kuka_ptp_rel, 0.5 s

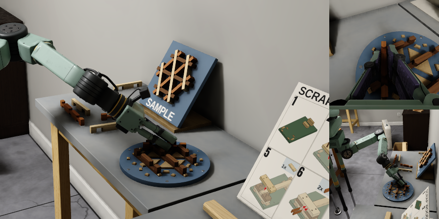R joints -28 102 92 123 133 53 -73, 714 -360 45, 60 -56 -57, -68 -74 2, 15. Torso joints 580. Base. Camera -141 -1169 609, 67 64 -38, 71 -71 4

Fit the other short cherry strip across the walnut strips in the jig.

PTP_REL {A1 -8.26, A2 6.40, A3 -6.54, A4 1.40, A5 -11.35, A6 -1.44, A7 5.17}
GRIP(29.8)
